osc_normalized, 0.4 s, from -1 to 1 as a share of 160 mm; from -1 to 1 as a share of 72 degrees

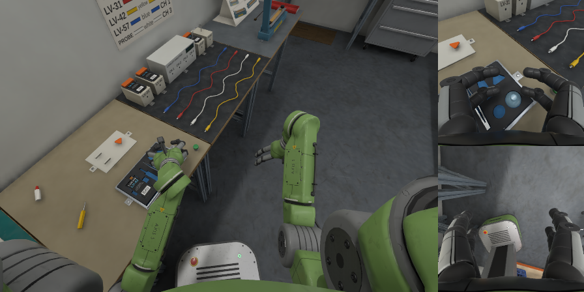R 430 -267 -3, 9 2 -100, -25 -97 -4, 126, tips 18 -74 147, 18 74 147, -18 74 147, -18 -74 147. L 498 148 62, 81 22 -55, 26 -97 -1, 34, tips 18 26 131, 18 -25 131, -18 -25 131, -18 25 131. Base. Camera 101 -8 666, 54 -6 -84, -10 -99 0

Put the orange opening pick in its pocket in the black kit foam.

[0.000, 0.000, 0.000, 0.000, 0.000, 0.000, -1.00, 0.000, 0.000, 0.000, 0.000, 0.000, 0.000, 0.000, 0.000, 0.000, 0.000, 0.000, 0.000, 0.239, 0.480, 0.091, -0.056, 0.208, -0.020, 0.44, 0.000, 0.000, 0.000, 0.000, 0.000, 0.000, 0.000, 0.000, 0.000, 0.000, 0.000, 0.000, 0.000, 0.000, 0.000]
